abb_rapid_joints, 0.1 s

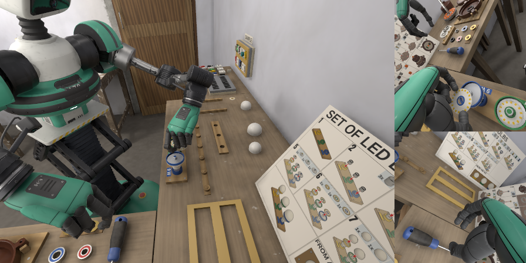R joints 32 43 -1 115 57 -92 -3, 506 -276 955, 1 0 -100, 89 45 1, 32, tips 15 23 124, 24 71 125, 6 70 125, -10 40 66, -22 39 59. L joints 64 24 -46 84 83 -87 -51, 519 27 906, 0 -1 -100, 11 99 -1, 24, tips 16 -19 107, 16 -74 108, 7 -44 65, -10 -42 58, -22 -41 53. Torso joints 224. Base. Camera 797 -351 1297, -40 71 -58, 89 46 -6
T_ROB_R: MoveAbsJ [31.8,42.8,-1.2,115.4,56.8,-91.7,-2.6], vmax, fine, tool0;
T_ROB_R: g_MoveTo 32.0;
T_ROB_R: Set_thumb [14.9,23.4,124.2];
T_ROB_R: Set_index [23.5,70.5,125.5];
T_ROB_R: Set_middle [6.4,70.3,125.5];
T_ROB_R: Set_ring [-9.9,40.2,65.7];
T_ROB_R: Set_little [-21.6,39.2,59.5];
T_ROB_L: MoveAbsJ [63.9,23.5,-45.7,83.9,83.3,-87.2,-50.5], vmax, fine, tool0;
T_ROB_L: g_MoveTo 24.5;
T_ROB_L: Set_thumb [16.2,-19.4,106.6];
T_ROB_L: Set_index [16.4,-73.7,107.6];
T_ROB_L: Set_middle [6.5,-44.0,64.5];
T_ROB_L: Set_ring [-9.8,-41.8,57.5];
T_ROB_L: Set_little [-21.7,-40.9,52.5];
Set_torso [223.8];
Set_base [0.0,0.0,0.0];

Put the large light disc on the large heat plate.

T_ROB_R: g_MoveTo 32.2;
T_ROB_R: Set_thumb [15.0,23.2,124.2];
T_ROB_R: Set_index [23.5,70.6,125.0];
T_ROB_R: Set_middle [6.4,70.2,125.5];
T_ROB_R: Set_little [-21.4,39.3,59.5];
T_ROB_L: MoveAbsJ [62.1,22.8,-46.8,86.5,80.9,-84.7,-46.6], vmax, fine, tool0;
T_ROB_L: g_MoveTo 9.4;
T_ROB_L: Set_thumb [16.0,-23.0,105.6];
T_ROB_L: Set_index [16.8,-69.9,105.9];
T_ROB_L: Set_middle [6.5,-44.0,64.4];
T_ROB_L: Set_ring [-9.9,-41.3,58.0];
T_ROB_L: Set_little [-21.4,-40.9,52.5];
